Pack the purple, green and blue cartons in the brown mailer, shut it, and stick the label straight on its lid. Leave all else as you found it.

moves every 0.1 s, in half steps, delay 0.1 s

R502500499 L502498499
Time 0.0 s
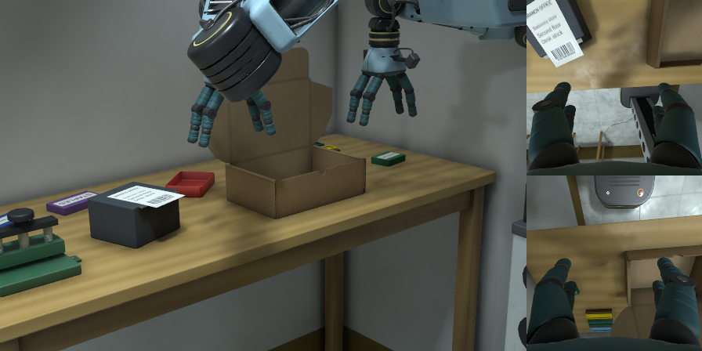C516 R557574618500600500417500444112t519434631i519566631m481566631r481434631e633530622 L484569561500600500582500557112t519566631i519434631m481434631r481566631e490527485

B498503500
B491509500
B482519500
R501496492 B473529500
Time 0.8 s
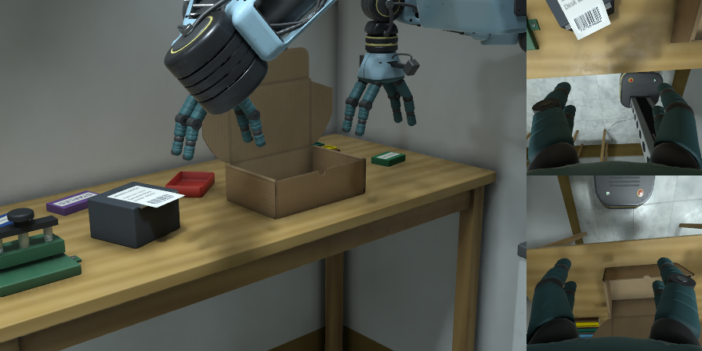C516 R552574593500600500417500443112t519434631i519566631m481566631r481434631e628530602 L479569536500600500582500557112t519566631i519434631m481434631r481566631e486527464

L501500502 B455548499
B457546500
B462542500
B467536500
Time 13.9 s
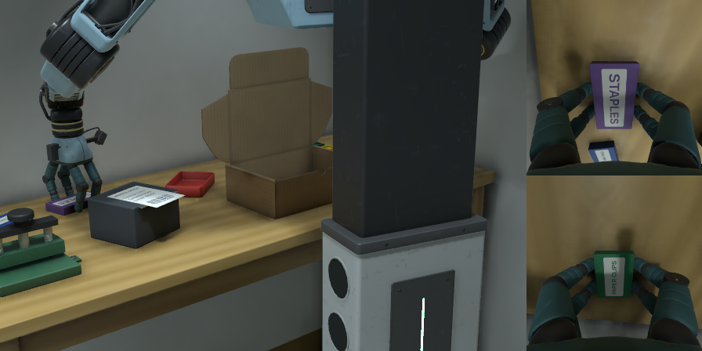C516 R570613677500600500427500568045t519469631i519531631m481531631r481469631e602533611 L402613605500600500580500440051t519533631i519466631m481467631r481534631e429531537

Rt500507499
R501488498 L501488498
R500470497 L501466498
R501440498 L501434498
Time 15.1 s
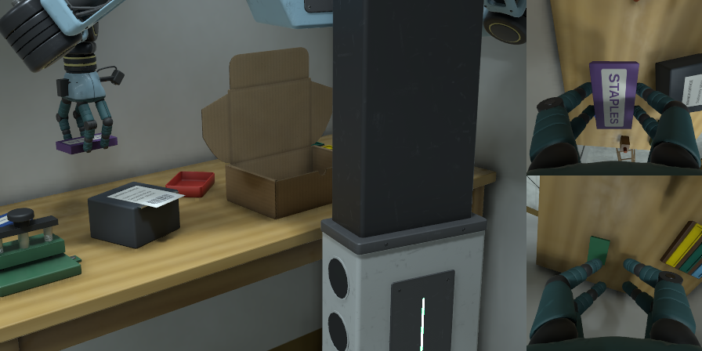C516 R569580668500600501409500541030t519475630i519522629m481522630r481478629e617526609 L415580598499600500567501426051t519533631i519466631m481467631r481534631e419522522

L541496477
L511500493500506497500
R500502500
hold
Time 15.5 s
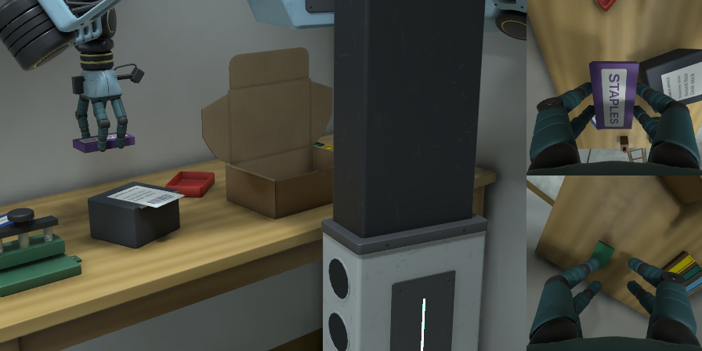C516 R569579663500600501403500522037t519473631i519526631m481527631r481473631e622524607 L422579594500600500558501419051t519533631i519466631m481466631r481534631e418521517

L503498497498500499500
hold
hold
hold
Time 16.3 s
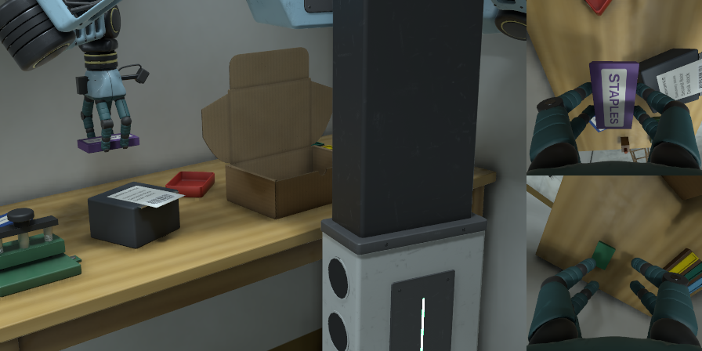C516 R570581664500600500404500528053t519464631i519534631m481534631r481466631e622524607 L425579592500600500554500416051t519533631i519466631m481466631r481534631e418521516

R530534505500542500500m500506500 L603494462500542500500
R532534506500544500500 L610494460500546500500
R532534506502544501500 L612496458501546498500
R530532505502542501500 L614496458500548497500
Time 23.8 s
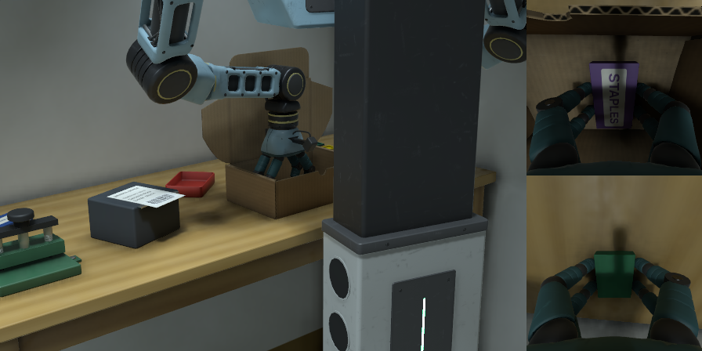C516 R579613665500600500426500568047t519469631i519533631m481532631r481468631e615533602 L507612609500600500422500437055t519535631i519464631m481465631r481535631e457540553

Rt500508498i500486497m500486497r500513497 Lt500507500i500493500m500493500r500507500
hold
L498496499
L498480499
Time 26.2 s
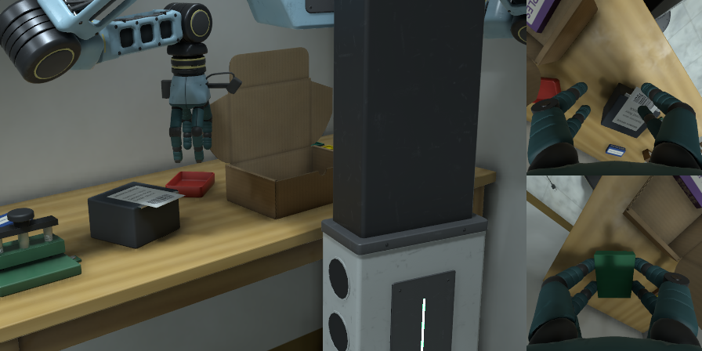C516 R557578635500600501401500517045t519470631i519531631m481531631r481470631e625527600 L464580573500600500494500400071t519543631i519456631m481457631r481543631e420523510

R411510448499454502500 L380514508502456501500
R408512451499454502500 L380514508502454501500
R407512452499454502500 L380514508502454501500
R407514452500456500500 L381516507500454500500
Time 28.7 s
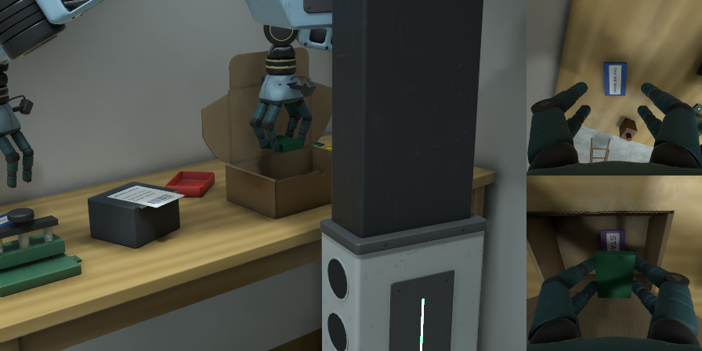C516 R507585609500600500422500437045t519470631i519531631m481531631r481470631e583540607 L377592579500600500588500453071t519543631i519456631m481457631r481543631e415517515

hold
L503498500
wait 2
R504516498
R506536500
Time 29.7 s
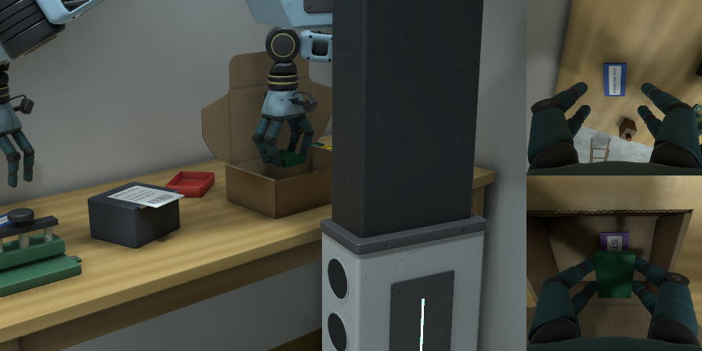C516 R508595609500600500422500437045t519470631i519531631m481531631r481470631e584541605 L377591579500600500588500453071t519543631i519456631m481457631r481543631e415517516

R503558500
R501544498502500501500
R501526498
hold
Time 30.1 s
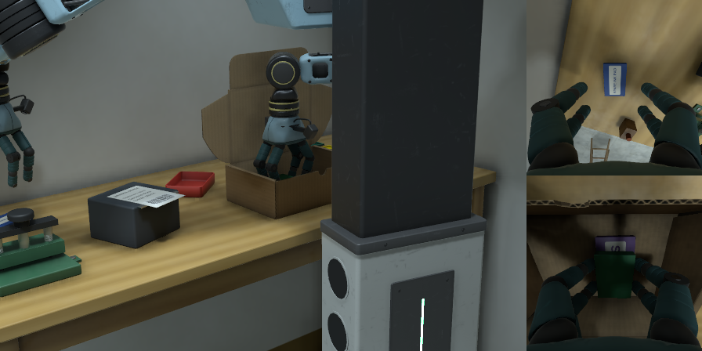C516 R508607609500600500422500437045t519470631i519531631m481531631r481470631e584542602 L377591579500600500588500453071t519543631i519456631m481457631r481543631e415517516

hold
hold
L501514498
L503530497
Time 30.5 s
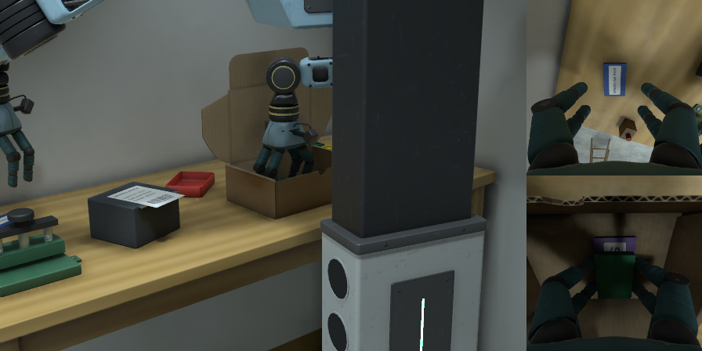C516 R508608609500600500422500437045t519470631i519531631m481531631r481469631e584543602 L377591579500600500588500453071t519543631i519456631m481457631r481543631e415517516

L501554496
L501570496500498500500
L503578497
L503576497
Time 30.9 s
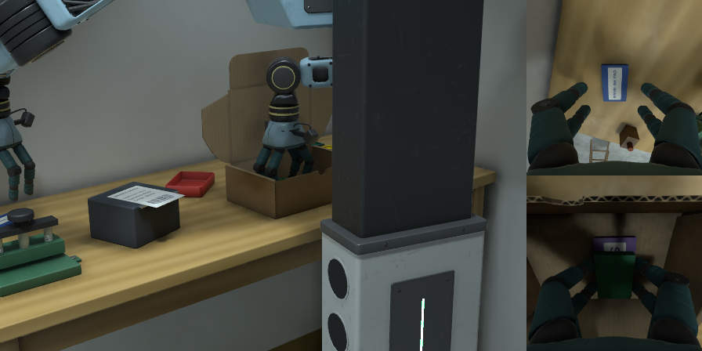C516 R508608609500600500422500437045t519470631i519531631m481531631r481469631e584543602 L377599579501600500588500453071t519543631i519456631m481457631r481543631e417520518

L503562497
R504500498 L503546497
L503526500
hold
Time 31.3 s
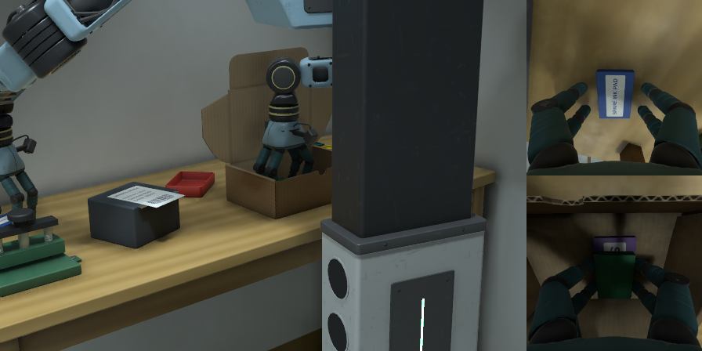C516 R508608609500600500422500437045t519470631i519531631m481531631r481469631e584543602 L377611579501600500589499454071t519543631i519456631m481457631r481543631e421525524

hold
hold
hold
Rt500504499i500494499m500493499r500506499 Lt500488500i500512500m500512500r500488500
Rt500501500i500501500m500501500r500501500
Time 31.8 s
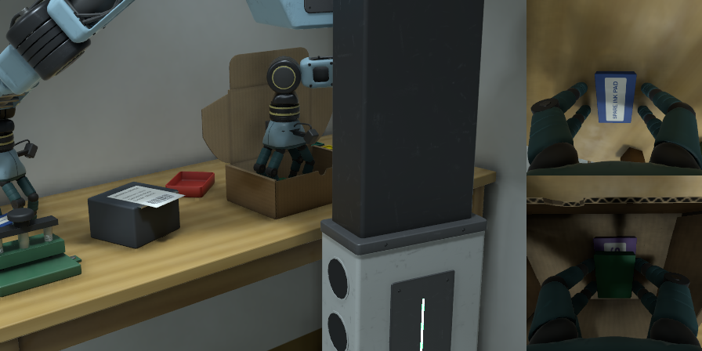C516 R508608609500600500422500437045t519470631i519531631m481531631r481469631e584543602 L377613579500600500589500454071t519543631i519456631m481457631r481543631e421525525

Rt500498500i500502500m500502500r500498500 Lt500488500i500512500m500512500r500488500
Rt500496500i500504500m500504500r500496500 Lt500499500i500502500m500502500r500498500
Rt500491500i500508500m500508500r500491500 Lt500496499i500507499m500507499r500493499
Rt500492500 Lt500492499i500512498m500512498r500487498
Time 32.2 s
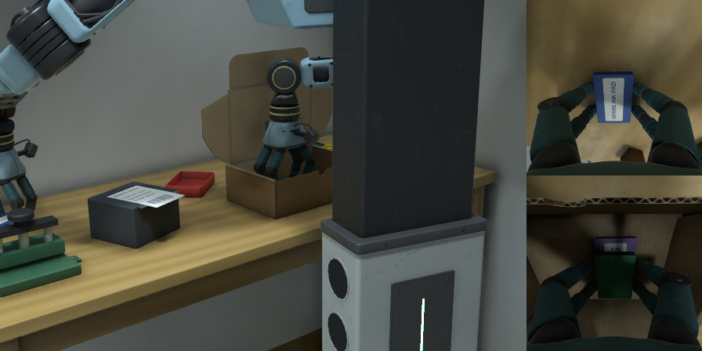C516 R508608609500600500422500437050t519468631i519534631m481533631r481467631e584543602 L377613579500600500589500454049t519532631i519466631m481467631r481534631e421525525

Ri500504500m500505500 Lt500490498i500515497m500515497r500485497
Rr500498500 Lm500513498r500488498
R503490500
R503470500
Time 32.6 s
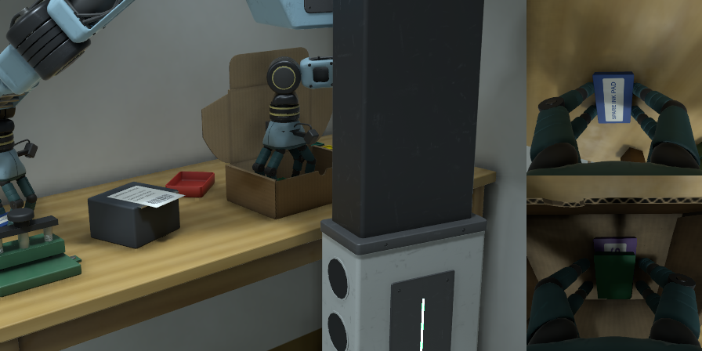C516 R508608609500600500422500437063t519460631i519540631m481540631r481460631e584543602 L377613579500600500589500454045t519529630i519468631m481469630r481531630e421525525

R501440498
R500408500
R507388504 L503490497
R523378509500498500500 L503470497
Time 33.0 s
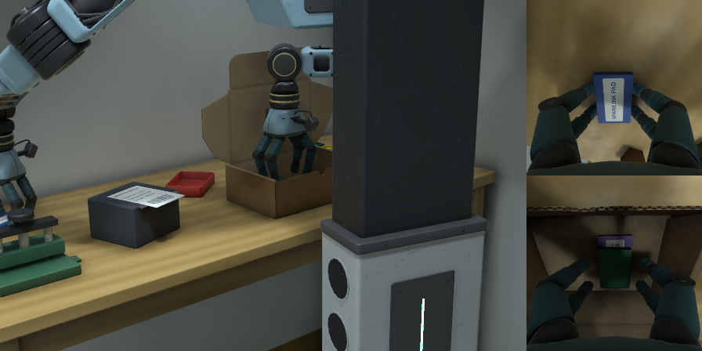C516 R508600609500600500422500437064t519460631i519540631m481540631r481460631e585542604 L377613579500600500589500454045t519529630i519468631m481469631r481530630e421525525

R550394521498494499500 L503440497e479472469
R584424534498490499500 L504408498
R607456547500486497500 L510386498500502500500
R622478554501486498500 L520374498500506500500
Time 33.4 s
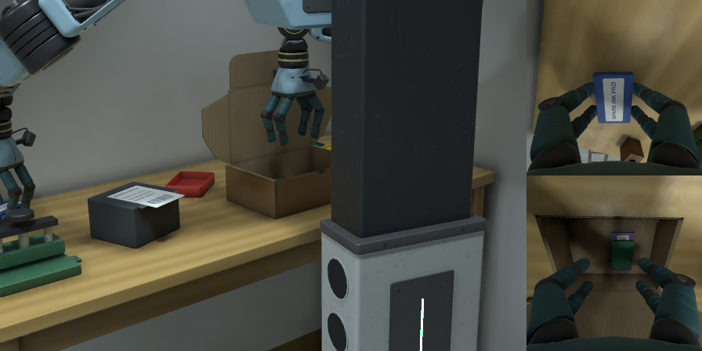C516 R514581612499600500424500435064t519460631i519540631m481540631r481460631e591538608 L377605579500600500589500454045t519529630i519469631m481470631r481530630e418521520

R627488558501484498500 L542380497500514500500
R628492556500486500500 L570398494500526500500
R627492555498484499500 L597428491498536499500
R627492555498484499500 L614458489498542499500
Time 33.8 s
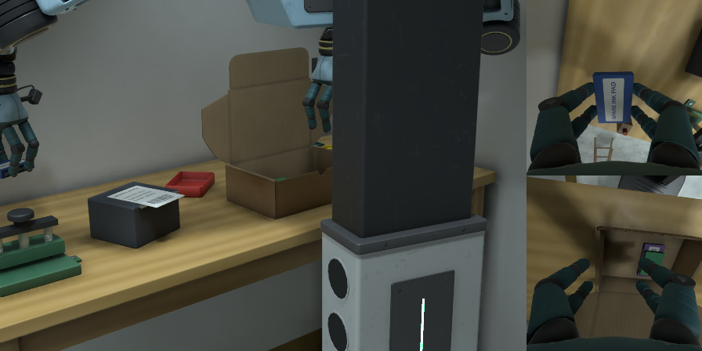C516 R535578622499600500430500428064t519460631i519540631m481540631r481460631e611529610 L383585579499600501585501448045t519529630i519469631m481470631r481530630e414512510

R624492555500484497500 L623480489498544499500
R619494554501486498500 L624492490500546497500
R603494546501488498500 L624496490500546497500
R578494535500492500500 L624496490500546497500
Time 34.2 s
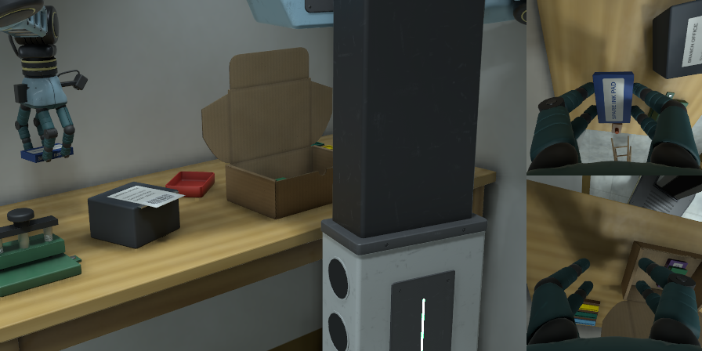C516 R557577632500600500437500422064t519460631i519540631m481540631r481460631e629516607 L402579577499600500569501428045t519529630i519469631m481470631r481530630e412505503

R550496521500494500500 L624496490500546497500
R525498511 L624496490500546497500
R510498503 L624498490500548497500
R503498500501500498500 L624496490498546499500
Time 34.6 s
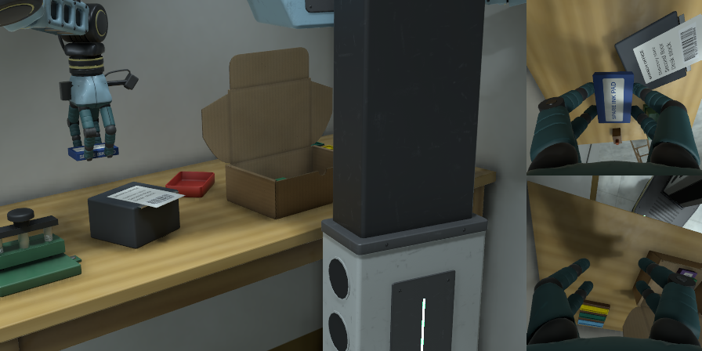C516 R567576636499600500441500420064t519460631i519540631m481540631r481460631e636507605 L424579576499600500547501412045t519529630i519469631m481470631r481530630e413505502

L621496490500546500500
L623496491500546500500
L621496490501546498500
L623496491500546497500
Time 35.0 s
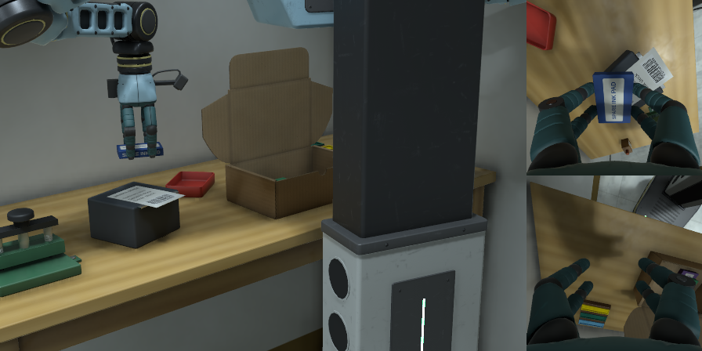C516 R568576637500600500441500420064t519460631i519540631m481540631r481460631e636507605 L445578574499600500521500402045t519529630i519469631m481470631r481530630e415513505

L620496492498544499500
L619496496498546499500
L615498503500546500500
L608502515501546498500
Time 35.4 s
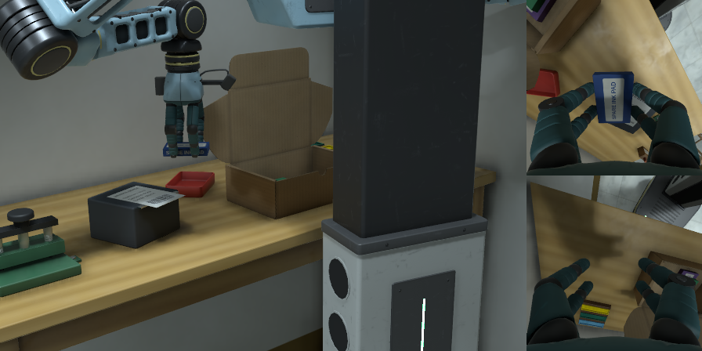C516 R568576637500600500441500420064t519460631i519540631m481540631r481460631e636507605 L466578573500600500493500400045t519529630i519469631m481470631r481530630e421524512

L600506530501546498500
L592508546500544500500
L584512561500546500500
L577514576501544498500e555522602
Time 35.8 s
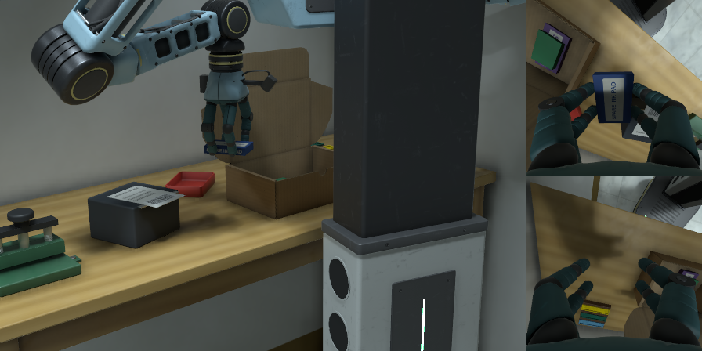C516 R568576637500600500441500420064t519460631i519540631m481540631r481460631e636507605 L484579578499600500466500406045t519529630i519469631m481470631r481530630e431535524

L571518586501546498500
L569518592501546498500
L564520594501544498500
L561518589501542498500
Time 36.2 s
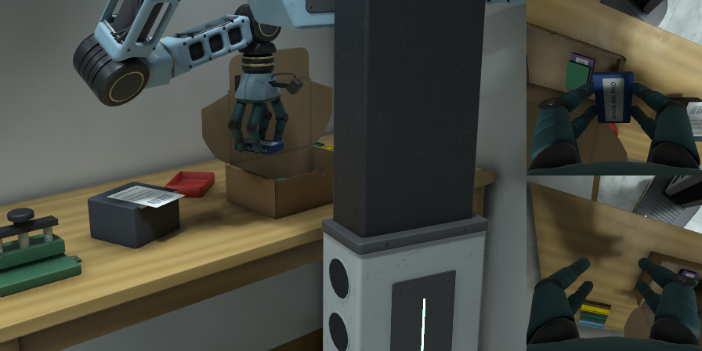C516 R568576637500600500441500420064t519460631i519540631m481540631r481460631e636507605 L497582592499600500441499419045t519529630i519469631m481470631r481530630e441538542

L552516578501536498500
L539512559501528498500
L524506539501518498500
hold
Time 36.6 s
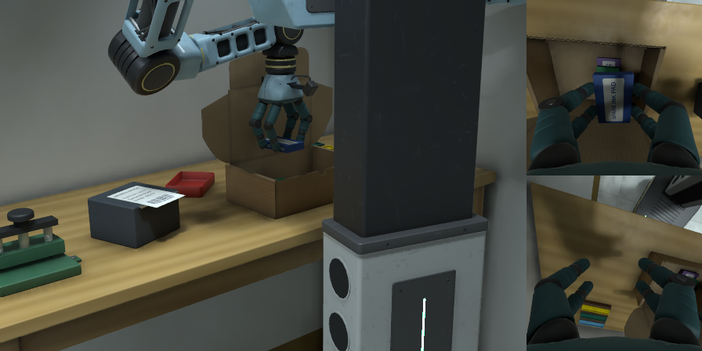C516 R568576637500600500441500420064t519460631i519540631m481540631r481460631e636507605 L507585607499600499424499434045t519529630i519469631m481470631r481530630e451537556

L502500504
hold
L498500499501500498500
hold
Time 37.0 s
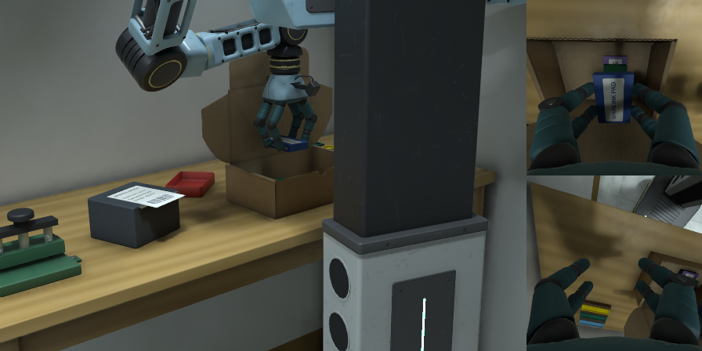C516 R568576637500600500441500420064t519460631i519540631m481540631r481460631e636507605 L508585609499600500422499438045t519529630i519469631m481470631r481530630e452536558

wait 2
L498500496
R497500495 L497500495
hold
L495500496
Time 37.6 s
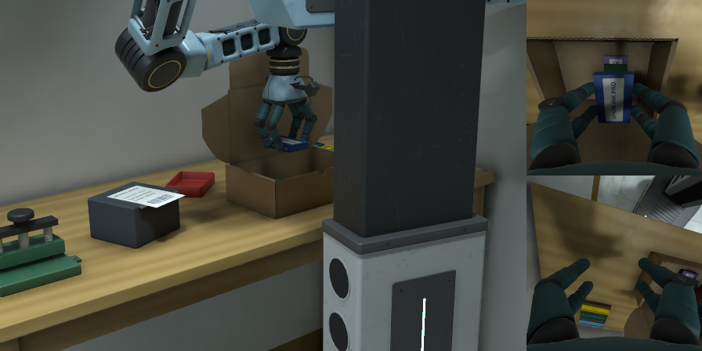C516 R568576637500600500441500420064t519460631i519540631m481540631r481460631e636507605 L508586609500600500422500438045t519529630i519469631m481470631r481530630e452536557

hold
hold
hold
L497514497
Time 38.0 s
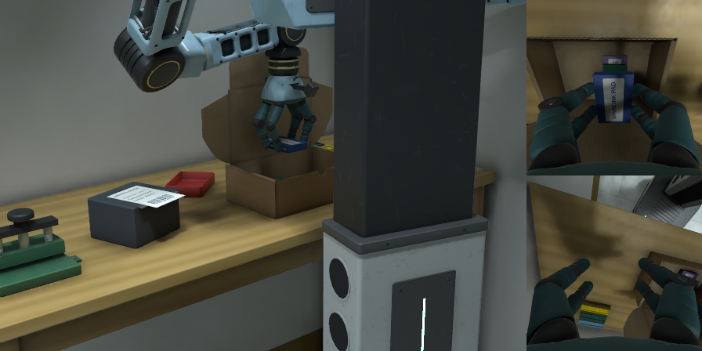C516 R568577636500600500441500420064t519460631i519540631m481540631r481460631e636507605 L508586609500600500422500438045t519529630i519469631m481470631r481530630e452536557

L496530499
L494554500
L494568500
L496570499
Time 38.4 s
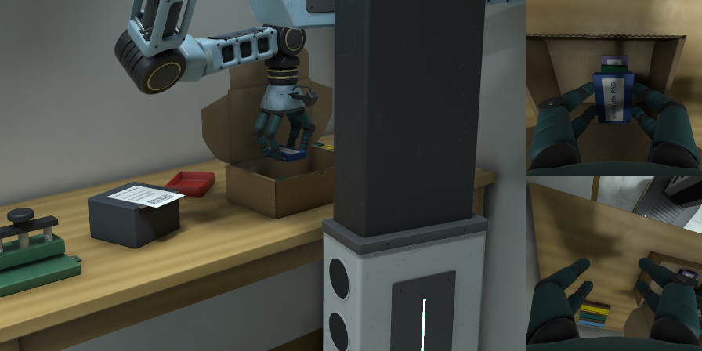C516 R568577636500600500441500420064t519460631i519540631m481540631r481460631e636507605 L507592609500600500422500438045t519529630i519469631m481470631r481530630e452537556

L497562497
L500548497
L498536499
L498522499
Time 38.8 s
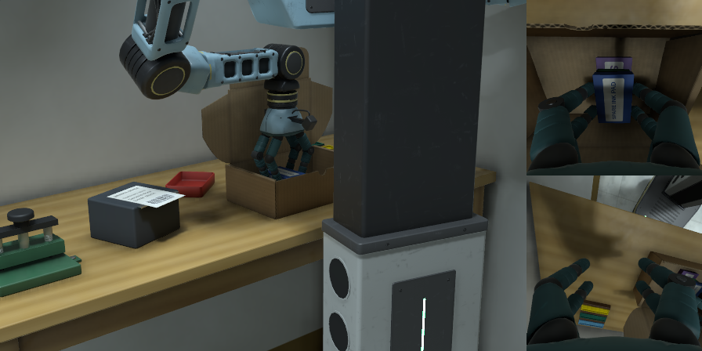C516 R568577636500600500441500420064t519460631i519540631m481540631r481460631e636507605 L507603610500600500422500438045t519529630i519469631m481470631r481530630e454539555

hold
hold
hold
R498498499 L498500499
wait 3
Lt500496499i500508499m500507498r500493499
Lt500499500i500501500m500501500r500499500
Lt500502500i500498500m500498500r500502500
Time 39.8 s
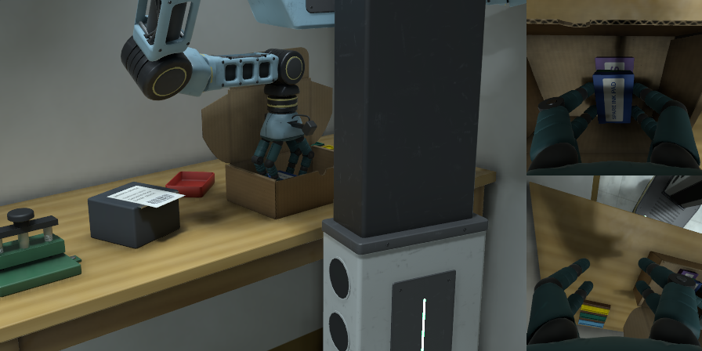C516 R568576636500600500441500420064t519460631i519540631m481540631r481460631e636508605 L507604610500600500422500438047t519530630i519468631m481469631r481532631e455539555

Lt500504500i500496500m500496500r500504500
Lt500508500i500492500m500492500r500508500
Lt500509500i500492500m500492500r500508500
L500498497t500506500i500495500r500505500
hold
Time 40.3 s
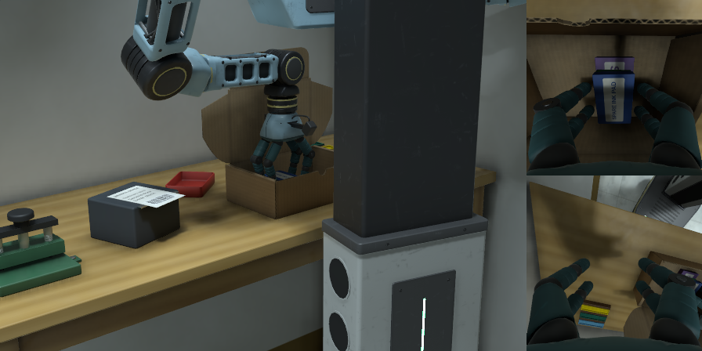C516 R568576637500600500441500420064t519460631i519540631m481540631r481460631e636508605 L507604610500600500422500438062t519539631i519461631m481461631r481539631e455539555

L500492497m500499500
L498480496
L498460496
L498434496
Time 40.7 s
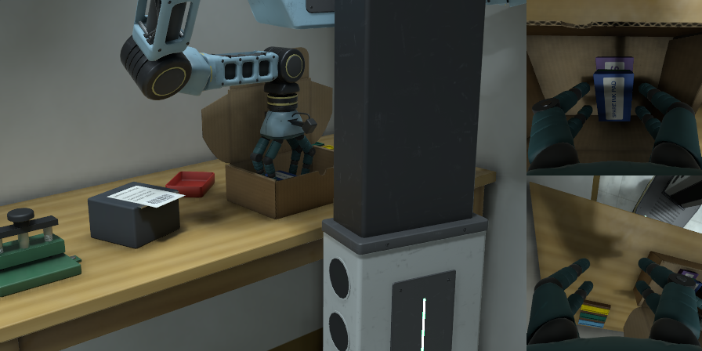C516 R568576637500600500441500420064t519460631i519540631m481540631r481460631e636508605 L507602610500600500422500438064t519540630i519460631m481460631r481539631e455539555

L500414497
L498404499
L500410497
L498428499
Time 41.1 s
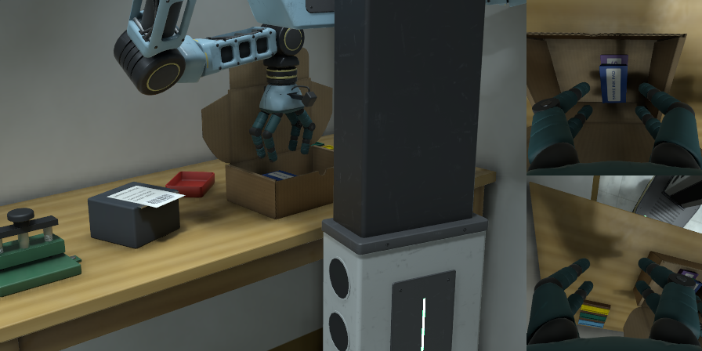C516 R568576637500600500441500420064t519460631i519540631m481540631r481460631e636508605 L507588610500600500422500438064t519540630i519460631m481460631r481540631e452537556

L498450499
L498474499
hold
hold
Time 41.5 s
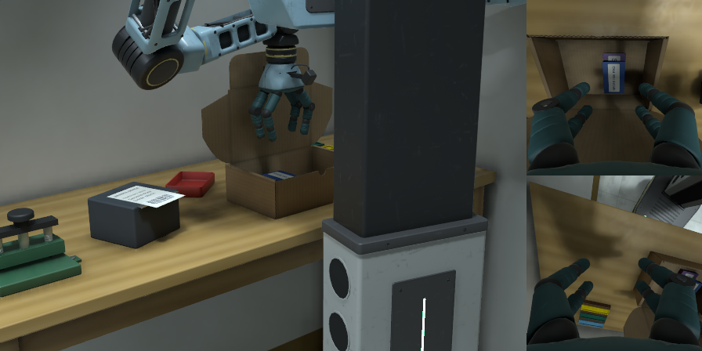C516 R568576637500600500441500420064t519460631i519540631m481540631r481460631e636508605 L507580610500600500422500438064t519540630i519460631m481460631r481540631e451535558

hold
B498501499
B488505493
B473511485
B459517477
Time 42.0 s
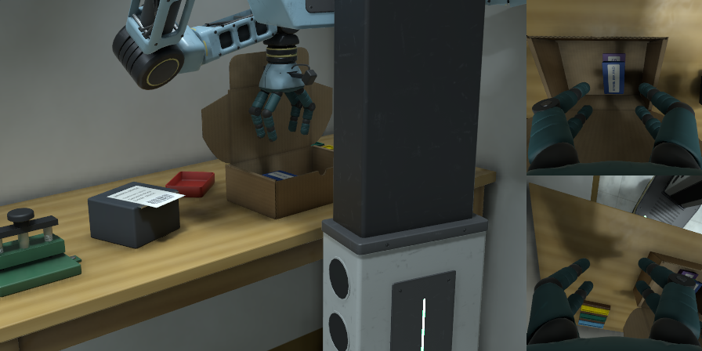C516 R568577636500600500440500420064t519460631i519540631m481540631r481460631e636507602 L507580609500600500422500438064t519540630i519460631m481460631r481540631e451535557

B452521473
L500494487 B450522472
B455520475
B466515481
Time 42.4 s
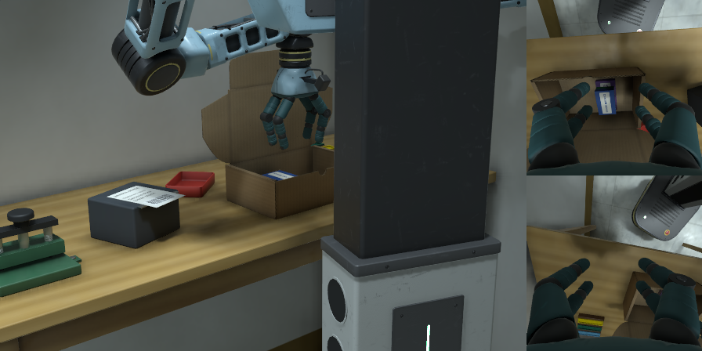C516 R576576611500600501435501424064t519460631i519540631m481540631r481460631e642507575 L513580589500600500417500444064t519540630i519460631m481460631r481540631e453535543

B482508489
hold
hold
hold
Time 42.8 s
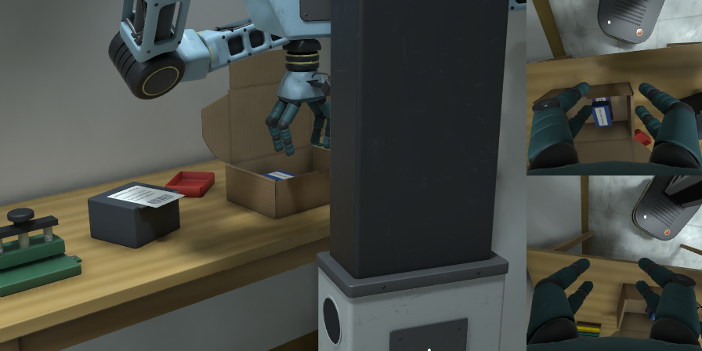C516 R579576599500600501432501427064t519460631i519540631m481540631r481460631e643508561 L515580580500600500415500447064t519540630i519460631m481460631r481540631e454535536

hold
hold
hold
hold
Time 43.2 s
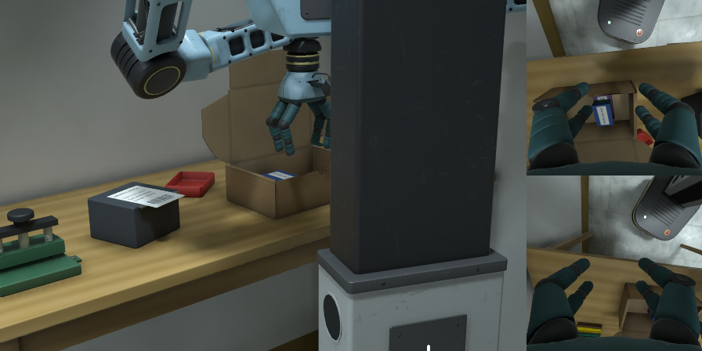C516 R579576601500600500432500427064t519460631i519540631m481540631r481460631e643507561 L515580581500600500415500447064t519540630i519460631m481460631r481540631e454535536

hold
hold
hold
hold
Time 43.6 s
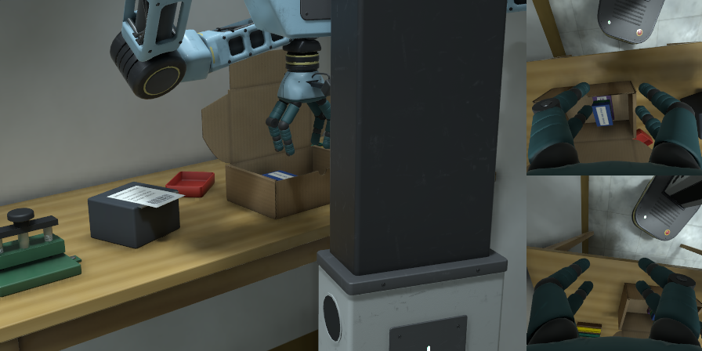C516 R579577601500600500432500427064t519460631i519540631m481540631r481460631e643508561 L515580581500600500415500447064t519540630i519460631m481460631r481540631e454535536

R497496498500498500500t500502500i500499500m500499500r500501500 L498496496t500498500i500502500m500502500r500498500
R486490510500490500500t500505500i500495500m500495500r500505500 L489488502500506500500t500494500i500505500m500505500r500495500
R469484528500478500500t500505500 L479476510500514500500i500505500m500505500r500495500
R447472551500462500500t500505500i500495500m500495500r500505500 L462458518500526500500t500495500i500505500m500505500r500495500
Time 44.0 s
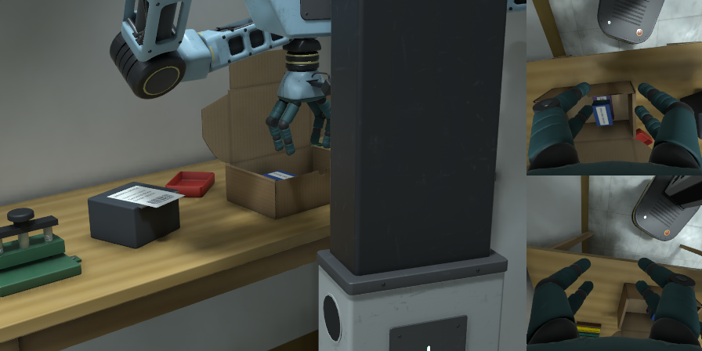C516 R578576601500600500433500426060t519462631i519539631m481539631r481461631e643508562 L515579581500600500415500448060t519538630i519461631m481461631r481538631e454535536

R428462568500448500500t500502500 L449444526500534500500i500505500m500505500r500495500
R415454578500438500500t500506500i500491499m500491499r500509499 L440432529500542500500t500494500i500510499m500510499r500490499e451446527
R408450583503432499500t500502500i500497500m500497500r500503500 L436428532500544500500t500498500i500503500m500503500r500497500e444436530
R407448585503430499500t500500501i500500501m500500501r500500501 L436424532500546500500t500501501i500499501m500499501r500502501e441424530
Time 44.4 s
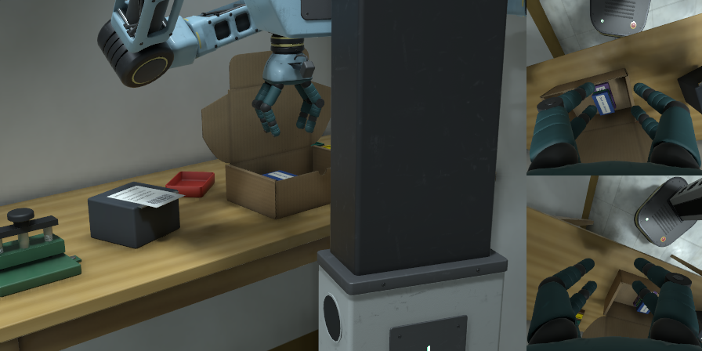C516 R568571612500600499456499410050t519467631i519533631m481533631r481467631e632516570 L508571585500600500407500464048t519532631i519468631m481468631r481531631e448530539

R408448588503430499500t500498500i500503500m500502500r500497500 L436424532500544500500r500504501e446424524
R409448586502432501500i500502500r500498500 L436424532500544500500m500497500e448418520
R409448586502432501500m500501500 L434424530500544500500i500499500e454424515
R409448586502432501500 L434424530500546500500e459426511
